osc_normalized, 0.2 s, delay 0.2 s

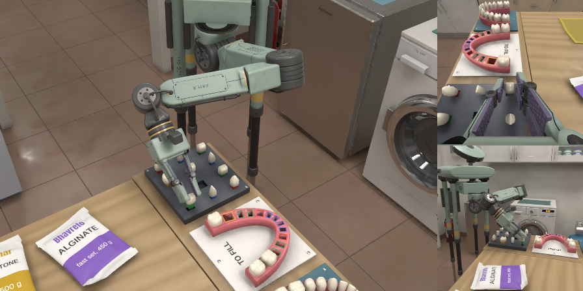R 788 -20 55, 59 47 -66, 62 -79 0, 23. Base. Camera 1604 107 933, -75 -5 -66, -8 100 1

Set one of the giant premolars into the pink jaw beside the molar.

[0.085, 0.136, 0.085, 0.000, 0.004, -0.208, 0.99, 0.000, 0.000, 0.000]
